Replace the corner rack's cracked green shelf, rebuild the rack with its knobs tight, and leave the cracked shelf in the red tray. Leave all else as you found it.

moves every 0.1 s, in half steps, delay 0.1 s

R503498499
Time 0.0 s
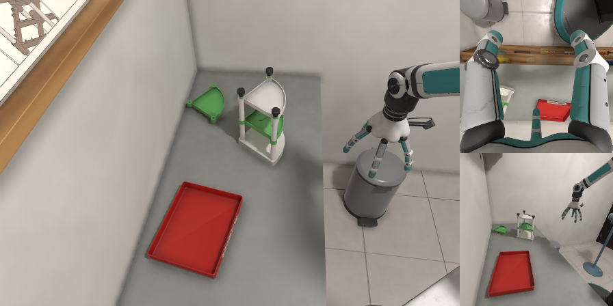C550 R595701415500600500412500452158t500410647i585472647m553573647r447573647l415472647e618580334

R496484501500508500500
R485464506500522500500
R473442512500538500500
R465424518500552500500
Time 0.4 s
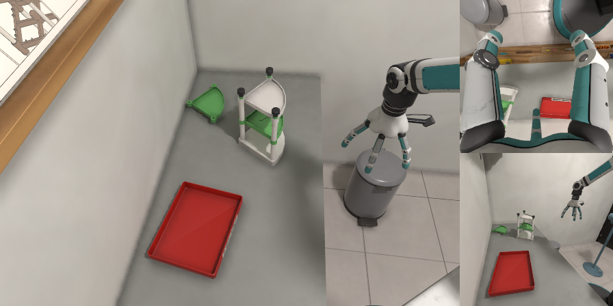C550 R593697415500600500409500459158t500410647i585472647m553573647r447573647l415472647e618579333

R461412521500556500500
R462412519500556500500
R465422516499552502500
R470434515499544502500
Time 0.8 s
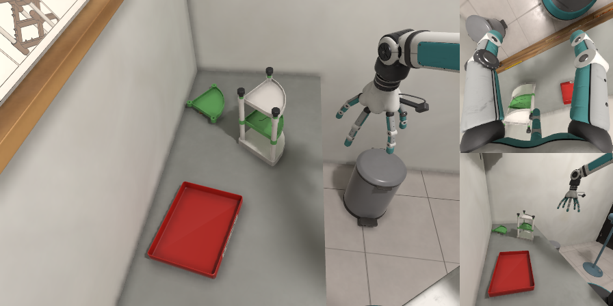C550 R584677420500600500400500503158t500410647i586472647m553573647r447573647l415472647e617579331

R477450511500534500500
R485464508500524500500
R492476504500514500500
hold
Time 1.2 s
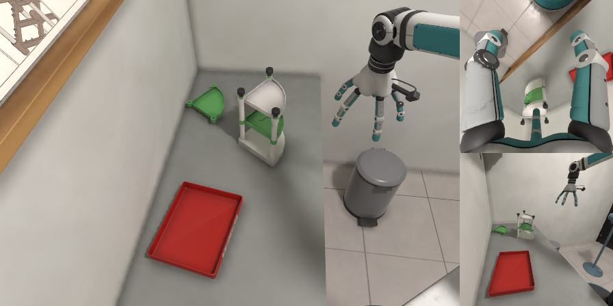C550 R579668423500600500403500526158t500410647i586472647m553573647r447573647l415472647e615579331

hold
hold
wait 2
R505498497
hold
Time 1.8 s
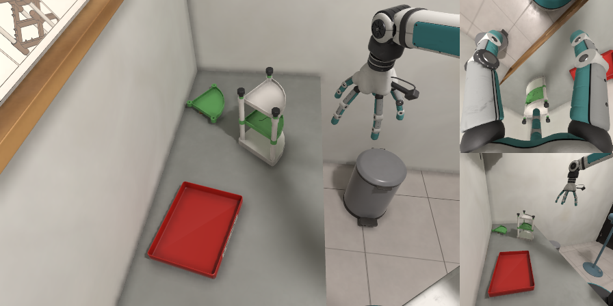C550 R579667423500600500404500527158t500410647i586472647m553573647r447573647l415472647e615579331

hold
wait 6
E505508
E520529
E536554
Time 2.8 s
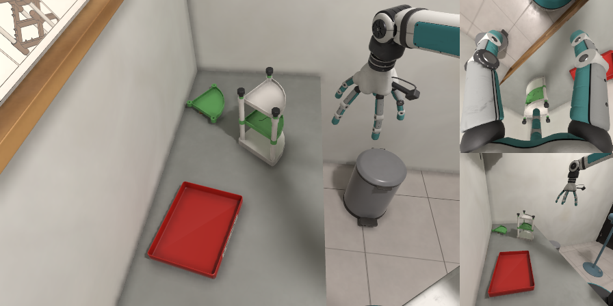C550 R579667423500600500404500527158t500410647i586472647m553573647r447573647l415472647e615579331

E543565
E536554
hold
hold
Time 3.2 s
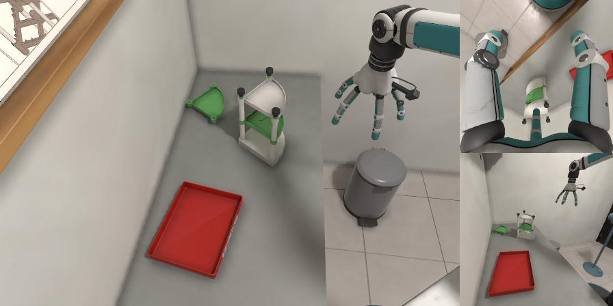C550 R579667423500600500404500527158t500410647i586472647m553573647r447573647l415472647e615579331

hold
hold
hold
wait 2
B500500504
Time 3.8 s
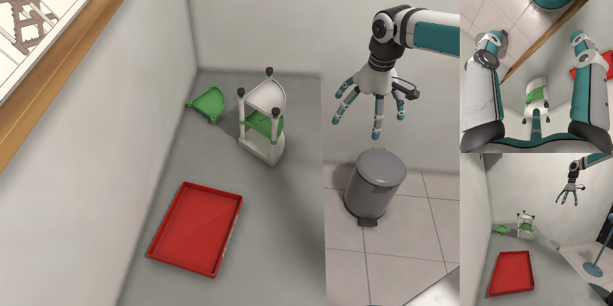C550 R579667423500600500404500527158t500410647i586472647m553573647r447573647l415472647e615579331

B500500514
B500500528
B500500541
B500500552
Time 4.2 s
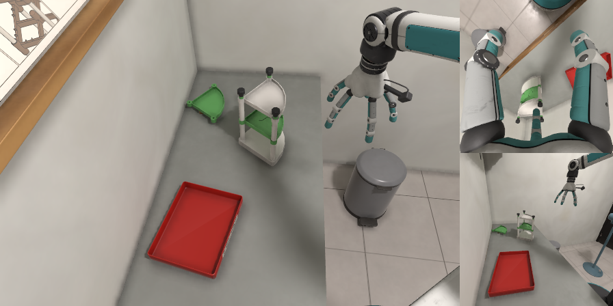C550 R571667419500600500402500521158t500410647i585472647m553573647r447573647l415472647e614579330

B500500561
B500500569
B500500573
B500500575
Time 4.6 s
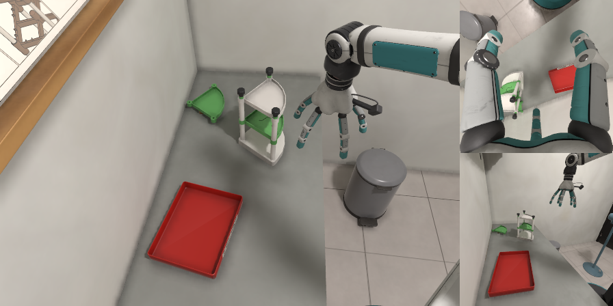C550 R548667405500600500400500502158t500410647i586472647m553573647r447573647l415472647e607579326

B500500573
B500500569
B500500562
B500500552
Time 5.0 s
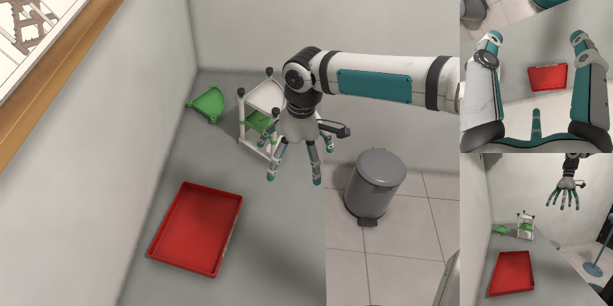C550 R527667387501600500401501483158t500410647i586472647m553573647r447573647l415472647e599579319

B500500540
B500500528
B500500514
B501497503
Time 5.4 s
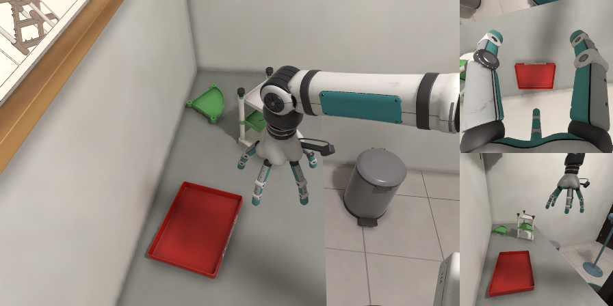C550 R515667372501600500405501470158t500410647i586472647m553573647r447573647l415472647e596579315

B504491499
B508482500
B512473500
B516465499
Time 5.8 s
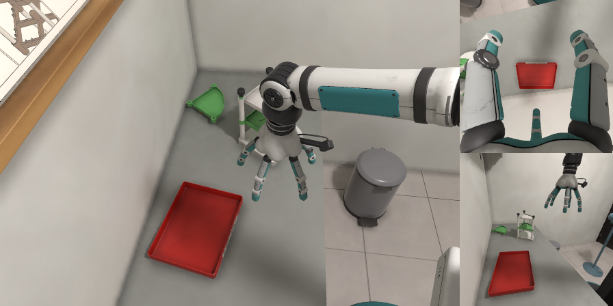C550 R516667377500600500405501470158t500410647i586472647m553573647r447573647l415472647e596579319

R502498504 B519458499
B522452500
B524447500
B526442499
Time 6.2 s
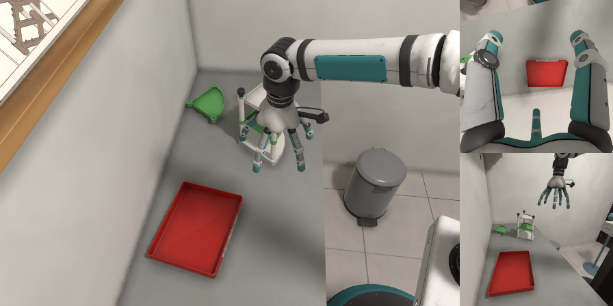C550 R517667398500600500405500470158t500410647i586472647m553573647r447573647l415472647e597579338

B527439499
B528437500
B529437500
B528437499
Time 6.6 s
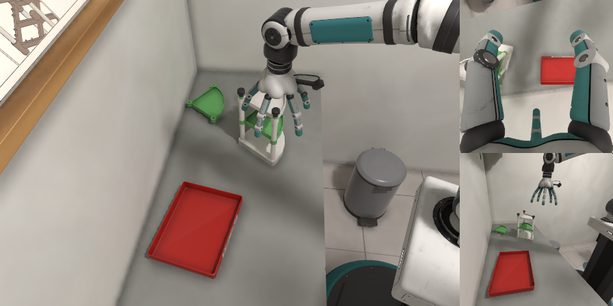C550 R520667427500600500404500470158t500410647i586472647m553573647r447573647l415472647e599579366

B527439499
B526442500
B525446500
B522452500
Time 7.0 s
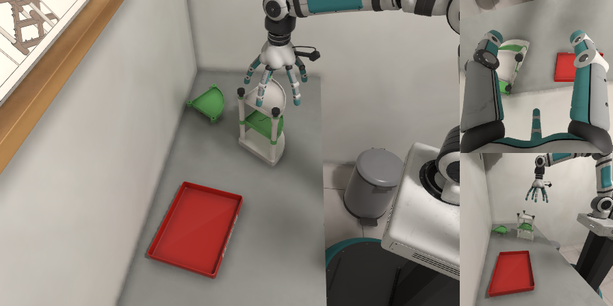C550 R522667456500600500404500471158t500410647i586472647m553573647r447573647l415472647e602579395

B519458500
B516465500
B512472499
B508480499
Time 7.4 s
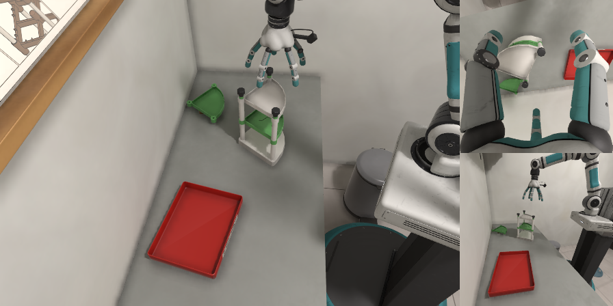C550 R523667476500600500404500471158t500410647i586472647m553573647r447573647l415472647e603579416

B505489500
hold
hold
hold
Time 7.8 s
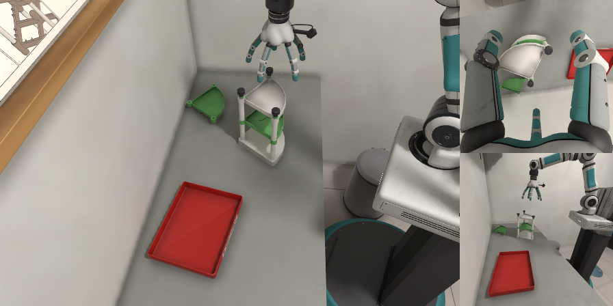C550 R524667480500600500404500471158t500410647i586472647m553573647r447573647l415472647e604579422

hold
hold
hold
hold
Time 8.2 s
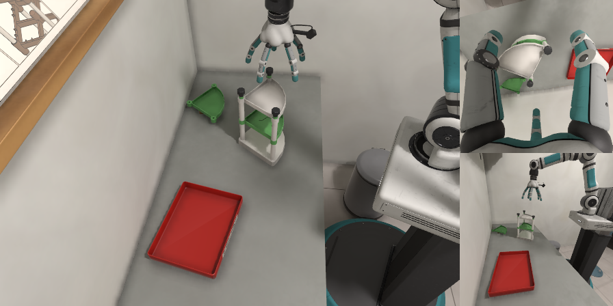C550 R524667480500600500404500471158t500410647i586472647m553573647r447573647l415472647e604579422

hold
R503504510500524500500t500503500i497501500m498497500r502498500l503501500
R502510521500550500500t500506500i494502500m496495500r504495500l506502500
R503516532500572500500t500509500i491503500m495493500r505492500l509503500
R503518537500586500500t500510500i491503500m494492500r506492500l509503500
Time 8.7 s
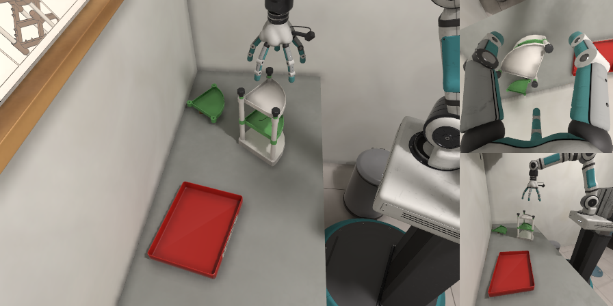C550 R524668482501600500401501488157t500413647i582473647m551570647r449570647l418473647e602580423

R504520538501594502500t500509500i490503500m494492500r506492500l510503500
R503520539501596502500t500507500i490503500m494491500r506492500l510503500
R504520541500598500500t500505500i490503500m494491500r506491500l510503500
R504520541500598500500t500505500i490504500m494491500r506491500l510504500
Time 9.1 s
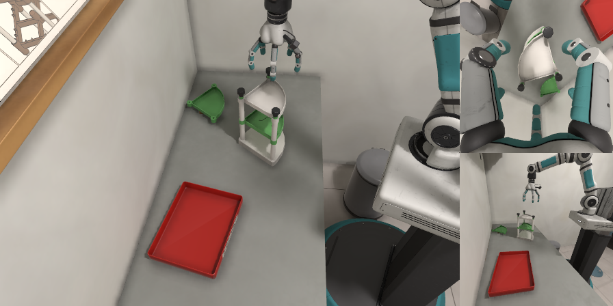C550 R524673490500600500416500554132t500425647i570477647m543560647r457560647l430477647e599582428

R503520539500596500500t500506500i490504500m493491500r506491500l510504500
R503520539501596502500t500508500i490504500m493491500r507491500l510504500
R503520539503598501500t500508500i489503500m493491500r507491500l511503500
R504520541502598499500t500509500i489503500m493491500r507491500l511503500
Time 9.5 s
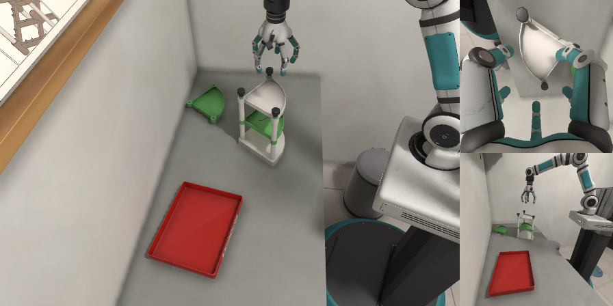C550 R524678499500600499473501596109t500433647i558482647m535549647r464549647l442482647e596585434

R503520539500596500500t500509500i489503500m493491500r507491500l511503500
R503520539501596502500t500509500i489504500m493491500r507491500l511504500
R504520538503596501500t500509500i489504500m493490500r507490500l511504500
R504520538502596499500t500509500i489504500m493490500r507490500l511504500
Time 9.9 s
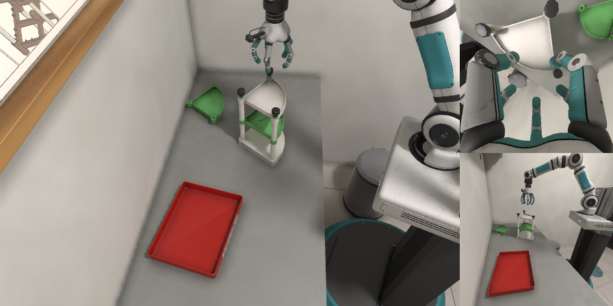C550 R524682508500600499545500589084t500444647i545485647m527538647r473538647l455485647e593589439

R503520539500598500500t500510500i489503500m493490500r507490500l511504500
R503522539501598502500t500511500i494502500m497495500r504495500l506502500
R503520539503596501500t500511499i494502499m497495499r504495499l506502499
R502518538502592499500t500511499i496501499l504501499
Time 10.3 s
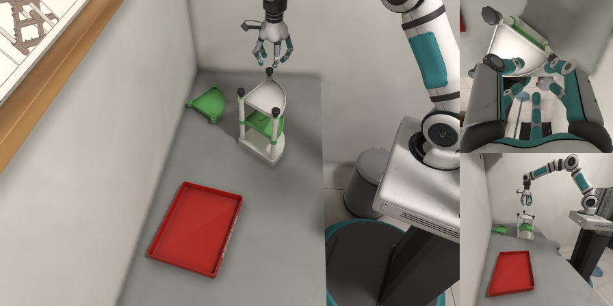C550 R525687516500600499593500537058t500457647i533489647m520527647r480527647l467490647e590593445

R503518532500582500500t500506500
R503514528501570502500t500505500m499499500l502500500
R501508520501552502500t500502500i500500501l500499500
R502506512500536500500t500506498i492503497m495493497r505493497l508503497
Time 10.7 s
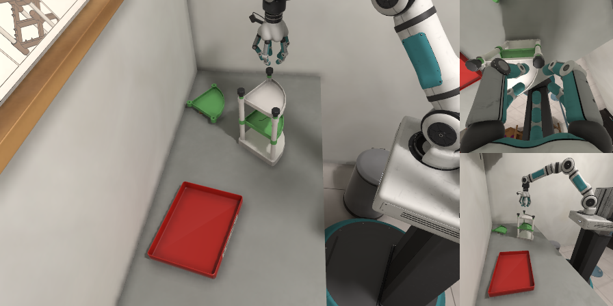C550 R525691524500600500597500476047t500467647i529490646m518525646r482525646l471491646e589598450

R501502506502518499500t500501500i499500500m499500500r500499500l501500500
R503500501t500502499i496501499m498497499r501498499l503501499
Rt500507497i491503496m495492496r505493496l509503496
Rt500500501i502499501m502502501r498502501l497499501
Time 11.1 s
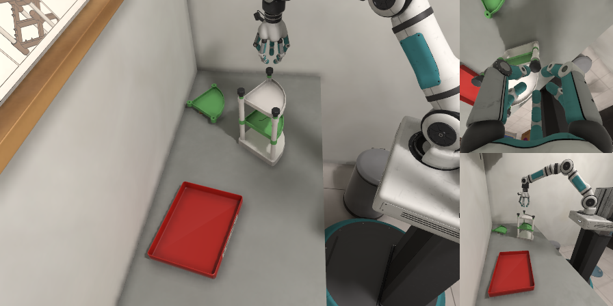C550 R525692526500600500592500460040t500470646i526491646m516522646r484522645l474491645e588599452

hold
Ri507498503l493498503
hold
R501498497
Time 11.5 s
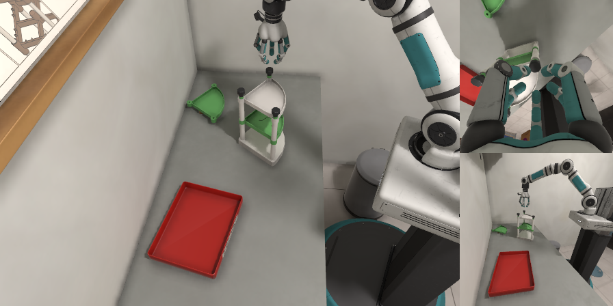C550 R525692526500600500592500460042t500470647i527491646m517523646r483523646l472491646e588599451

hold
hold
hold
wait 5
R499518503
